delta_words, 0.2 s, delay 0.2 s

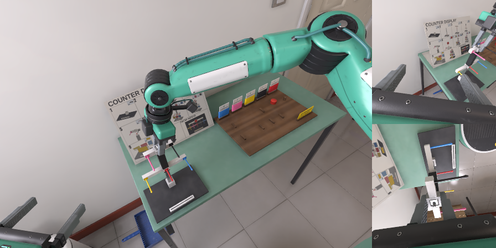R -135 476 346, -20 97 -11, 49 0 -87, 25. L -342 415 153, 8 40 91, 99 9 -13, 110. Base. Camera 1515, -8 74 67, 99 11 0

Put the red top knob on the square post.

R right 1 up 3 open 17 L right 0 tipaway 0 B500500500
